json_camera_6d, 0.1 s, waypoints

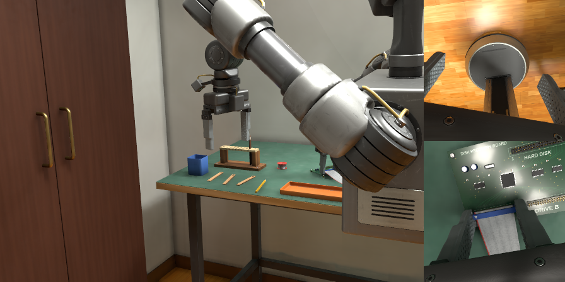R 437 106 1856, -3 93 38, 92 -12 37, 48. L 40 -2 1216, 4 97 22, 74 -18 65, 110. Camera 556, -4 -97 -22
{"right": {"position": [0.437, 0.106, 1.856], "rotation": [-0.392, -0.356, 0.848, 0.919, -0.122, 0.374], "gripper": 0.048}, "left": {"position": [0.040, -0.002, 1.216], "rotation": [-0.668, -0.136, 0.732, 0.743, -0.179, 0.645], "gripper": 0.110}}

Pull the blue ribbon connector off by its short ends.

{"right": {"position": [0.438, 0.106, 1.856], "rotation": [-0.392, -0.356, 0.848, 0.919, -0.123, 0.374], "gripper": 0.038}, "left": {"position": [0.040, -0.002, 1.216], "rotation": [-0.660, -0.135, 0.739, 0.750, -0.178, 0.637], "gripper": 0.110}}
